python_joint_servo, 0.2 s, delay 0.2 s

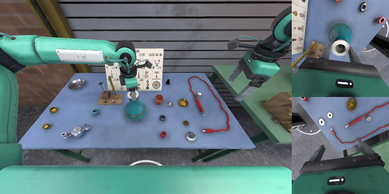R joints 122 73 -96 123 -68 105 -17, 419 -356 280, 0 0 -100, 94 -34 0, 110. L joints 108 30 -98 115 -76 84 7, 480 67 179, 0 -2 -100, -97 -25 1, 56. Torso joints 473. Base. Head 0 48. Camera 133 -1 543, 67 0 -75, 0 -100 0
right.servo_j([2.131, 1.275, -1.669, 2.151, -1.188, 1.837, -0.299])
right.gripper.move(0.110)
left.servo_j([1.881, 0.528, -1.714, 1.999, -1.318, 1.457, 0.126])
left.gripper.move(0.056)
torso.move(0.473)
base.move(0.000, 0.000, 0.000)
head.move(0.000, 0.838)

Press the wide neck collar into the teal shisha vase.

right.servo_j([2.130, 1.274, -1.670, 2.149, -1.189, 1.837, -0.300])
left.servo_j([1.858, 0.527, -1.729, 2.004, -1.347, 1.439, 0.132])
left.gripper.move(0.046)
